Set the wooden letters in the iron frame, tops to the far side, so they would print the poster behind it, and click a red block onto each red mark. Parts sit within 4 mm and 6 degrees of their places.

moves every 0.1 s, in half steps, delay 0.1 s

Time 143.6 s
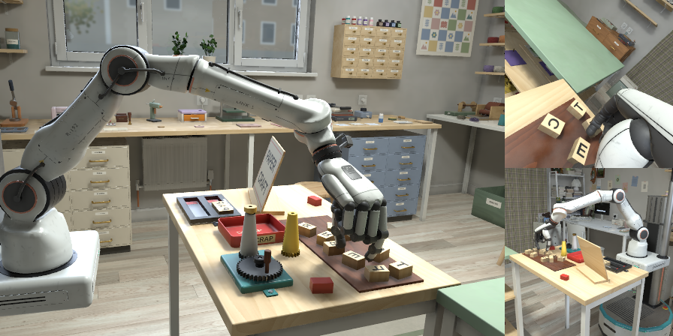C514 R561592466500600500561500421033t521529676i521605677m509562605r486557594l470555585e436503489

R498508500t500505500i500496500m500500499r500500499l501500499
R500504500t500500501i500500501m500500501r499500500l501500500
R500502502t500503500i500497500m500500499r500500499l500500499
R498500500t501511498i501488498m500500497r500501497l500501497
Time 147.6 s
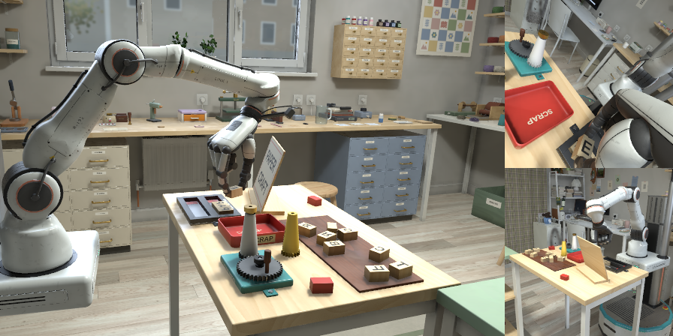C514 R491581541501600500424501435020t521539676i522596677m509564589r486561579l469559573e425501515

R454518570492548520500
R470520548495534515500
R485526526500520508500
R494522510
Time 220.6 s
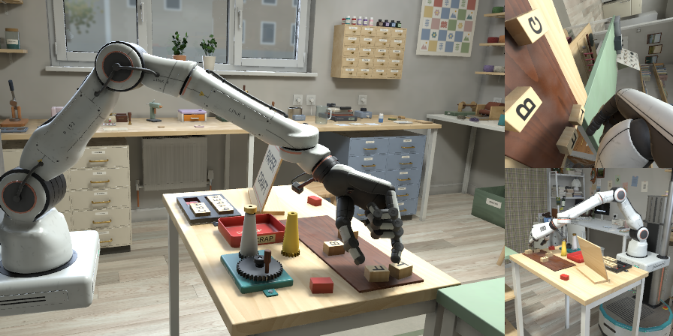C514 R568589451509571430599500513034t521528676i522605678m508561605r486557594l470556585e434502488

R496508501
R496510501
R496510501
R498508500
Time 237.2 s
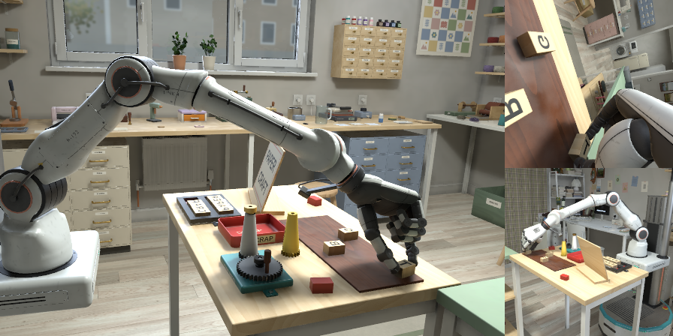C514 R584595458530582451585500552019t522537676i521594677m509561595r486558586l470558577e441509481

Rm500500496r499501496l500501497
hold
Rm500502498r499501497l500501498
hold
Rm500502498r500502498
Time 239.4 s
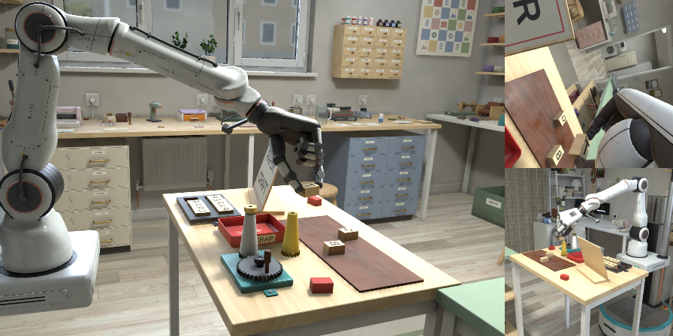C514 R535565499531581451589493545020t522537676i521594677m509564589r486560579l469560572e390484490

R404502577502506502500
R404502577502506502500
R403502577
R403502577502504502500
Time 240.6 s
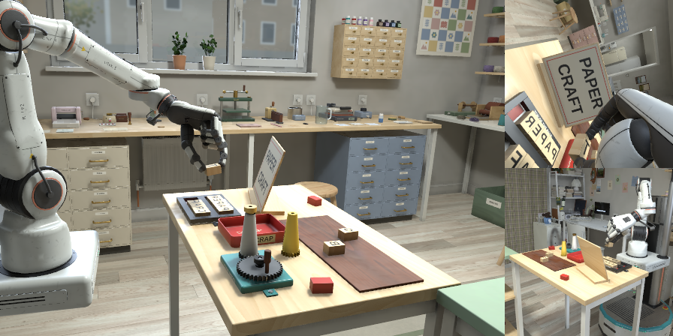C514 R474568549531581450592486536020t522537676i521594677m509564589r486560579l469560572e375483482

R446582541500504502500
R467582526
R486564511
R496538501
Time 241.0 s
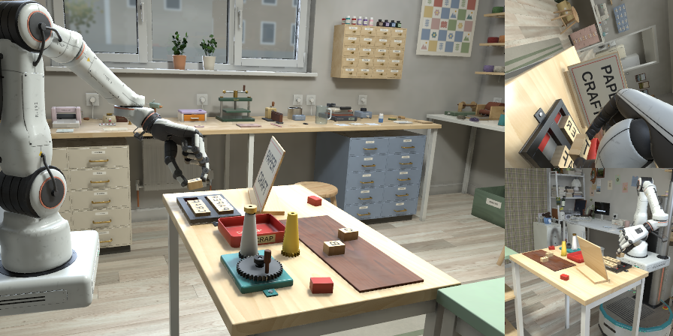C514 R462584559531581450593485534020t522537676i521594677m509564589r486560579l469560572e380483492

hold
Rt501526493
hold
hold
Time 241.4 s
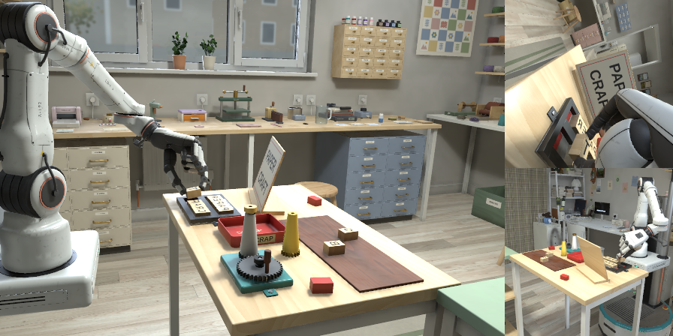C514 R461589559530581450593486533020t521537676i521594677m509564589r486560579l469560572e381483495

hold
hold
R502500498
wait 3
R502502498
R502504498502502500500
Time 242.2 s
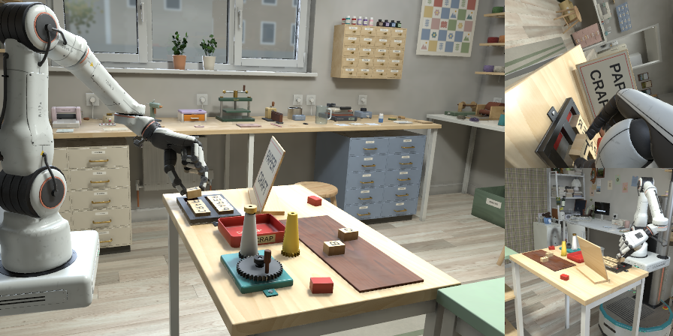C514 R462589559530582450593486533020t521538676i521594677m509564589r486560579l469560572e381483495

R501506496504504499500
R501508496
R500508498
R500508498
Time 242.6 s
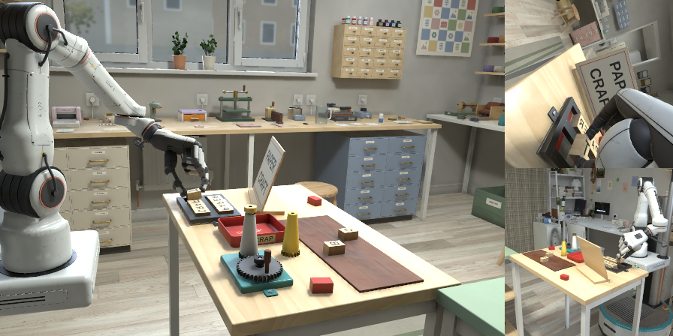C514 R462590559529582451594486532020t521538676i521594677m509564589r486560579l469560572e382483495

R500508498
R500510498
R500510498
R497506497
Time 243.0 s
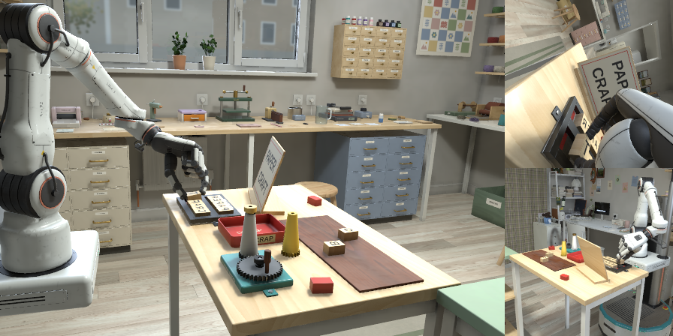C514 R462593559529582451594486532020t521538676i521594677m509564589r486560579l469560572e382483497

R495502497
R498502498497500507500
R504502499495500513500
R508504498494500518500
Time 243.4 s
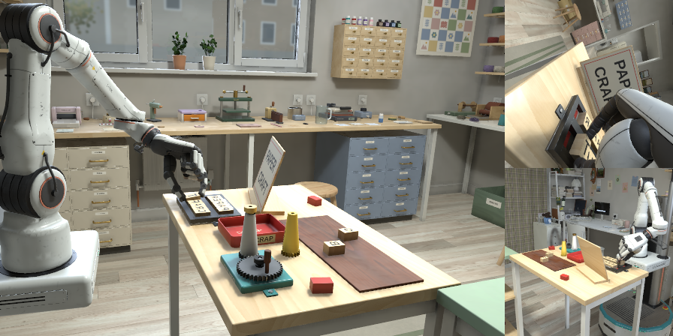C514 R461594559528582450594488532020t521538676i521595677m509564589r486560579l469560572e382483497

R508504498496500517500
R508502498496500511500
R505500497499500504500
hold
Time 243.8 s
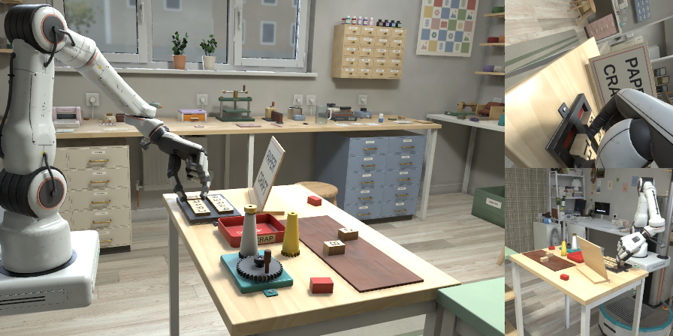C514 R462595559518583447595500532020t521538676i521594677m509564589r486560579l469560572e384484499

hold
R501500496t501516496i502485496
R501502496t500503500i500497500
Rt500499500i500501500
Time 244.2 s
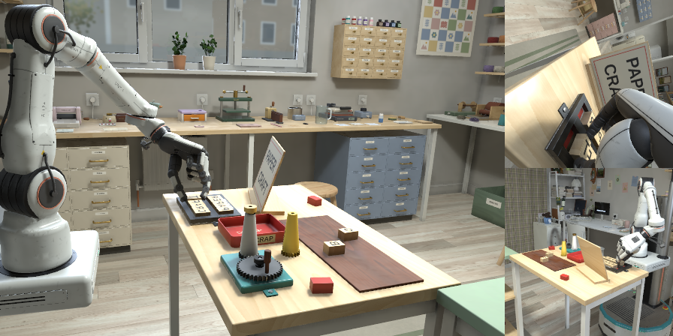C514 R462595559518583447595500532020t521537676i521594677m509564589r486560579l469560572e384484499

R499500494t500499500i500502500
Rt500499500i500502500
Rt500498500i500502500
R500496498t500497500i500502500
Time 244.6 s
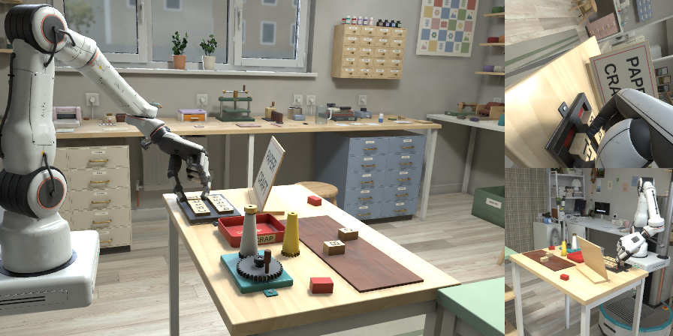C514 R462595558518583447595500532024t521535676i521597678m509564589r486560579l469560572e384484499

hold
Rm500499505r500499502l501498503
Ri500501500m500498510r500499505l500498504
Rm500497511r500496507l501497508
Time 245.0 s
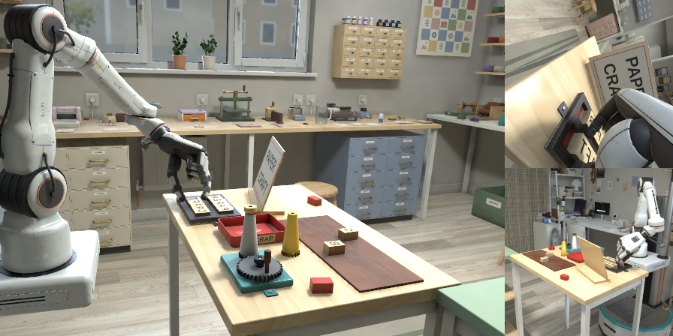C514 R462595558518583447595500532027t521533676i521599678m509564590r486560580l469559573e384484499

R498496498i500501500m500499509r500498508l500499505
R496490499m499500506r500500506l500500504
R497478497r500501505l500500502
R499464496t500497500i500503500m500501503r500500503l501500502
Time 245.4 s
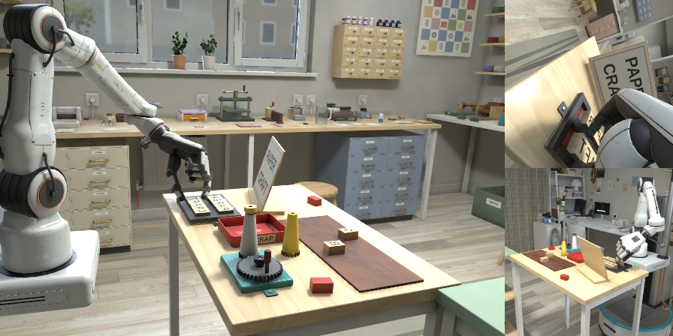C514 R462594559518583447595500532027t521532676i521601678m509561602r486557589l469557580e383483498

R504434489502500502500t500495500i500504500m500501502r500500503l501500502
R510408481504502501500t501496500r500499502l501500502
R524396462509504504500
R540398440515504505500l500499501
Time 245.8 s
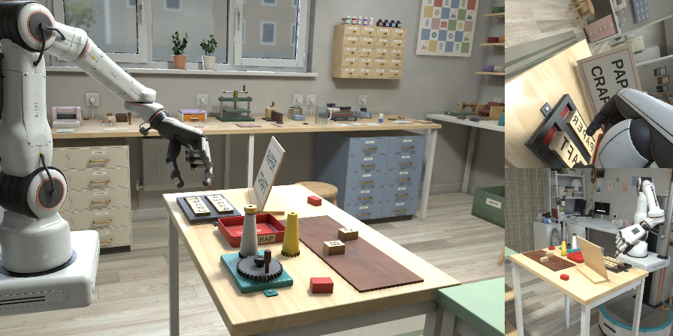C514 R463581557518584449595499532034t521528676i521605678m509562605r486557593l469557583e380483490

R553416418520504508500
R559440407522506507500
R561460404524506507500l501500501
R558474409524504505500
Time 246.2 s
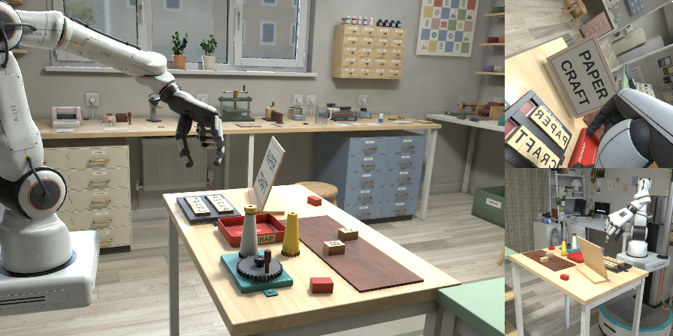C514 R473563541511591461596501528034t522528676i521605678m509562605r486557594l469556584e368484476

R558484409524506505500
R556492414521506503500
R558496411521506503500
R556500412521506503500
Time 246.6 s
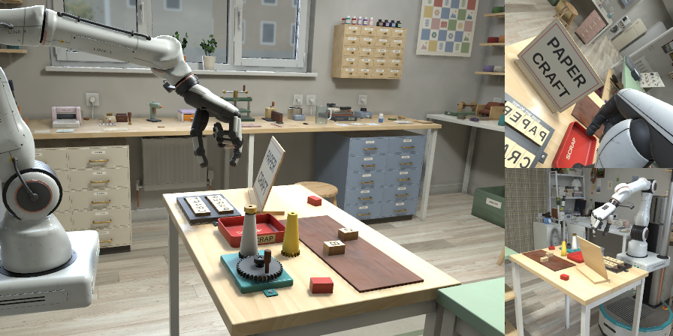C514 R485560523505597478597501525034t522528676i521605678m509562605r486557594l470556585e359486478

R558500409523506503500
R561500406524506505500
R562500404526506505500
R564502400526506505500
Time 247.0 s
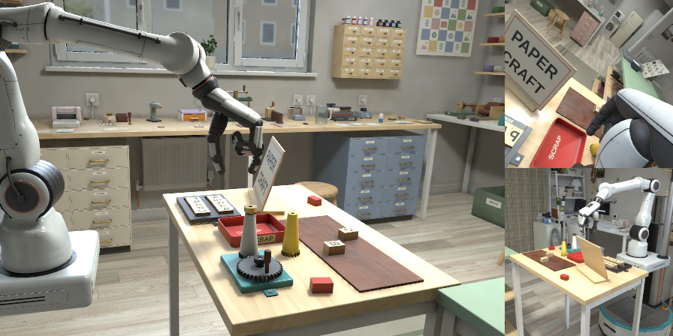C514 R497559504500600496598501521034t522528676i521605678m509562605r486557594l470556585e363484487

R566500393527506502500
R571502388528506504500
R571502388530508504500
R570506390530508504500
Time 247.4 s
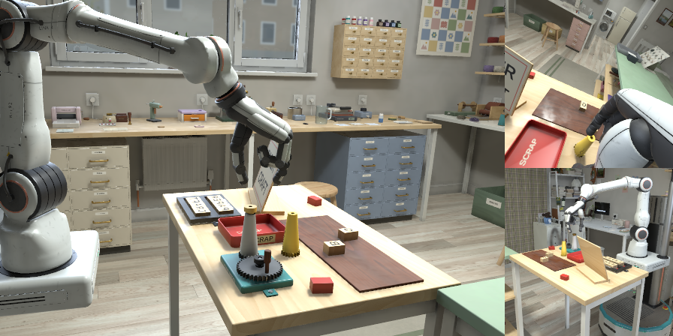C514 R511559482497598517598500517034t522528676i521605678m509562605r486557594l470556585e383483487

R568512391528506504500
R568524392528506504500
R564536400527508502500
R559556407527508502500
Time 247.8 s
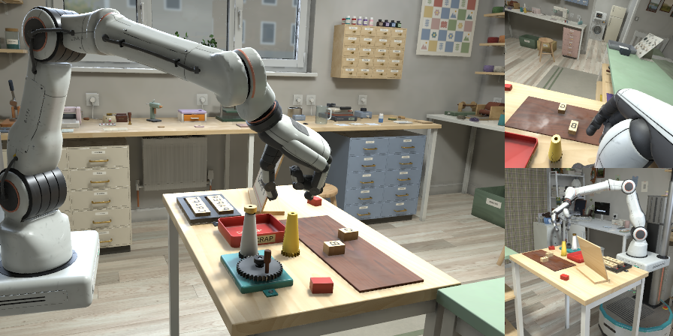C514 R526561459494592539599500513034t522528676i521605678m509562605r486557594l470556585e407489473

R551574419523506501500
R541594435519504502500
R526600461513504501500
R513588485
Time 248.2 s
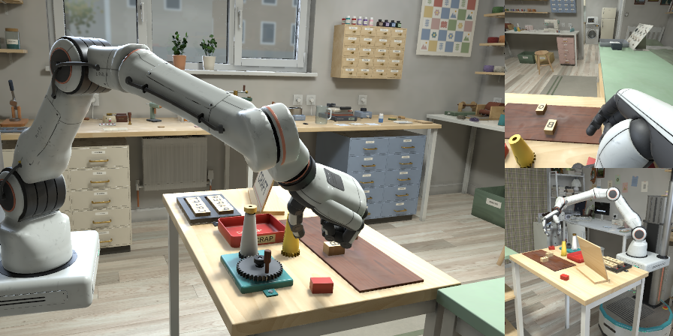C514 R537576441495584555600500509034t522528676i521605678m509562605r486557594l470556585e425503456

R504562499
R499534504
R499512504
hold
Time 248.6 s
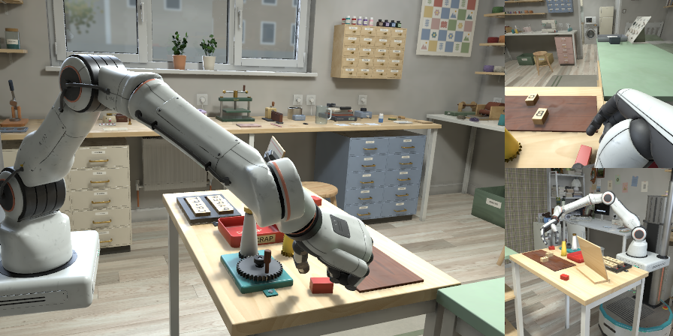C514 R539590438495582557600500508034t522528676i521605678m509562605r486557594l470556585e430509452

hold
hold
R497498503
R497500503502500500500
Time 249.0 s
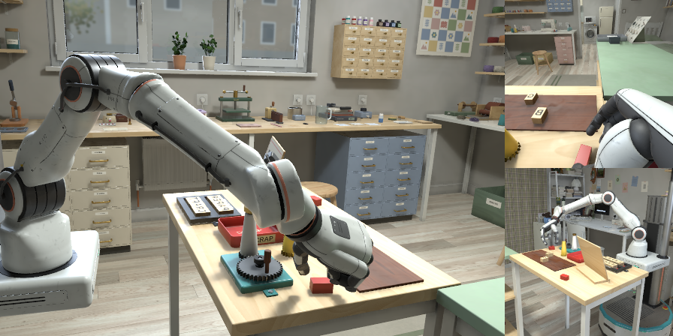C514 R539591438495582557600500508034t522528676i521605678m509562605r486557594l470556585e430509452

R495510505
R494520508t500504500i500497500
R495524507l500500499
R498522502t499500500i500500501l500499500
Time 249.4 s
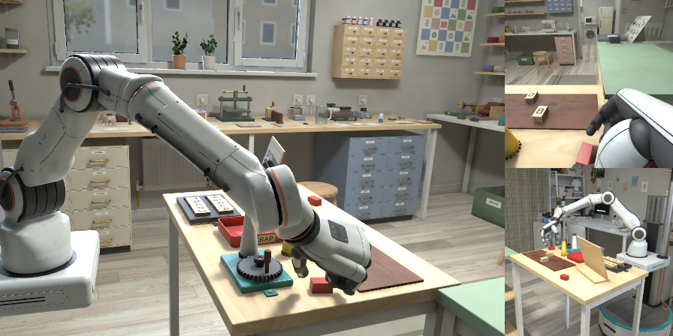C514 R539593439495582557600500508033t522529676i521605678m509562605r486557594l470556585e430509452

R498516500t500501500i500499500
R498508502t500511498i501488498m500500498r500501498l500500498
R497502503t500502500i500496499m500500501r500501500l501500500
R497500503t500505499i500493499m500500499r500501499l501501499
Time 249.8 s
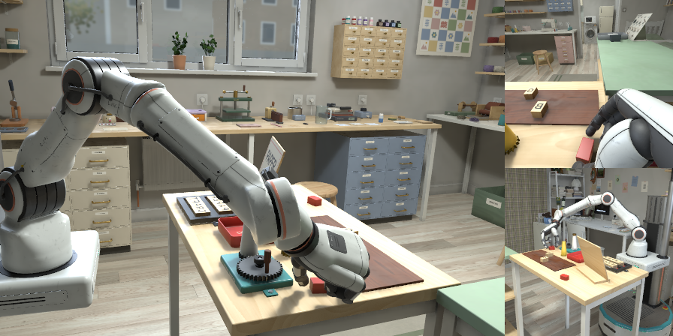C514 R539597439495582557600500508027t522533676i522601678m509562605r486557593l470555584e431510451

Rt501512498i501487498m500500496r500501496l500501497
Rt502523494i503476494r500500496l501500496
Rt502523494i503478494m500500495r500500496l501501496
Rt502525493i503476493m500500496r500500496l501501497
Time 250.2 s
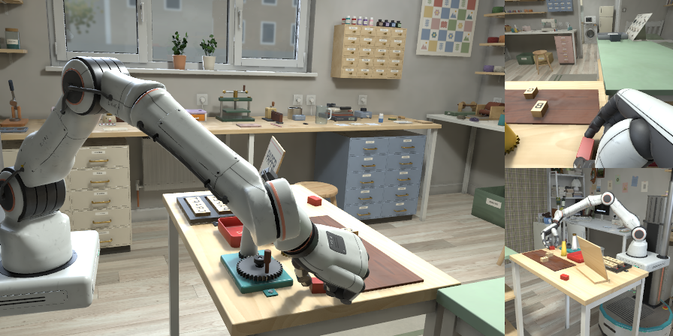C514 R539598440495582557600500508019t522538676i522594677m509562601r486558590l470556581e431510451

Rm500500496r500500496l500501497
Rm500500496r499501496l500501497
Rm500500496r499501496l500501497
R498498500m500500496r500501496l500501497
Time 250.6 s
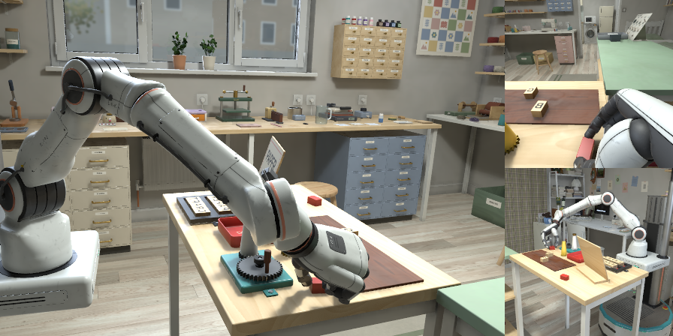C514 R539598440495582557600500508018t521538676i522594677m509562596r486558585l470557577e431510451

R496496501m500501496r500501496l500501497
R497496503
Rm500502498r499502498l500501498
hold
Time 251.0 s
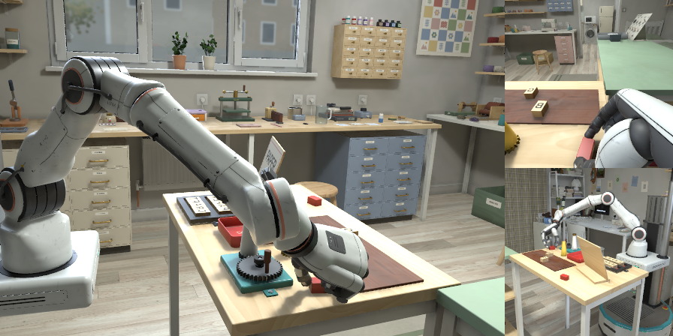C514 R538597440495582557600500508019t521538676i522594677m509563591r486559580l469559573e431509451

hold
R498480500
R498460500
R497430503
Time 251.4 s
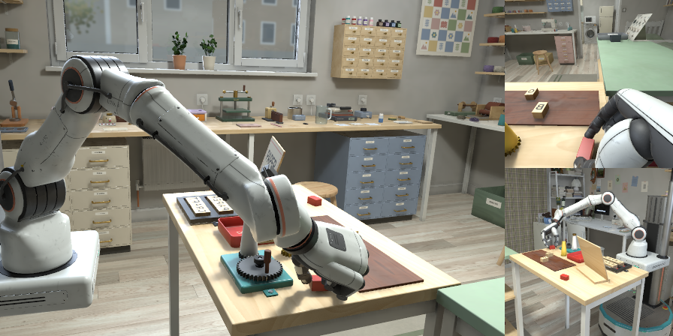C514 R539595440495582557600500508020t521538676i522594677m509564590r485560580l469560572e431509452

R494410508
R487392523500498500500
R477394542500496500500
R467408565500496502500
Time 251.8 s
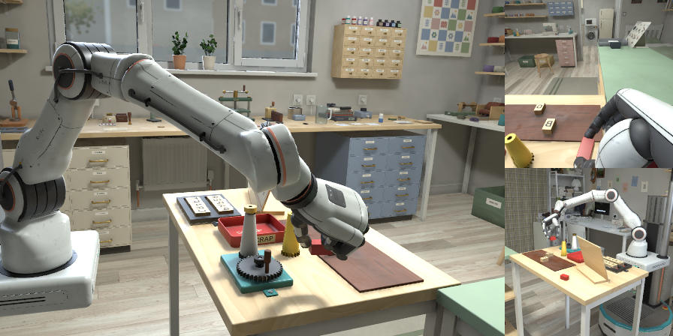C514 R537576443495582557600500508020t521538676i522594677m509564590r485560580l469560572e426503456

R459424581500494502500
R454446594501494504500
R449460602501494504500
R448474606501492504500
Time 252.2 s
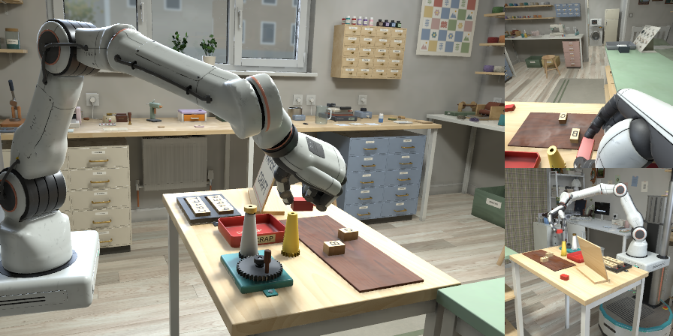C514 R528561461492582557599501511020t521538676i522594677m509564590r485560580l469560572e415493466

R446484606501492504500
R446494608501492504500
R446498608501492504500
R446500608
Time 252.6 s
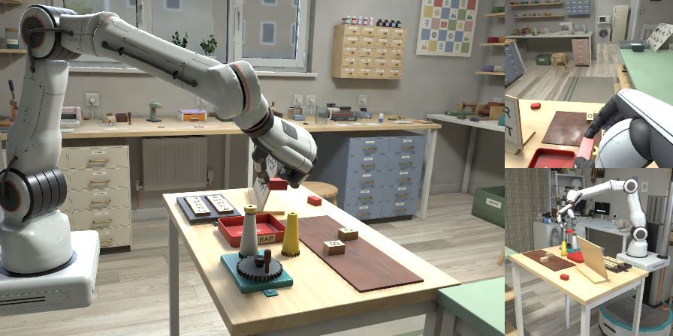C514 R517559484488582556599503516020t521538676i522594677m509564590r485560580l469560572e402486477

R446498606500494502500
R446498606503492503500
R446498606501492504500
R448500604500494502500
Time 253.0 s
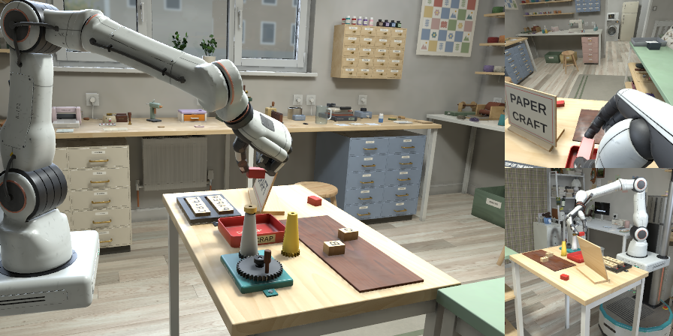C514 R506559507484581556598505521020t521538676i522594677m509564590r485560580l469560572e389483485

R446498606500494502500
R446500606501494504500
R448500606501494504500
R448506606503494503500
